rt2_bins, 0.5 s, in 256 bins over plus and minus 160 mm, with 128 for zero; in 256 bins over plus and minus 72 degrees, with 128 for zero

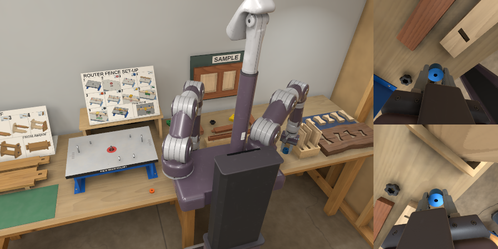R 304 -541 63, 1 -1 -100, -71 -71 -1, 34. L 318 42 63, 1 0 -100, -84 -55 -1, 35. Base. Camera -714 377 1173, 77 -22 -60, -27 -96 1

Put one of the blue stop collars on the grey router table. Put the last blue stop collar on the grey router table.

0 128 128 154 128 128 128 252 128 128 153 128 128 128 187 128 128 128
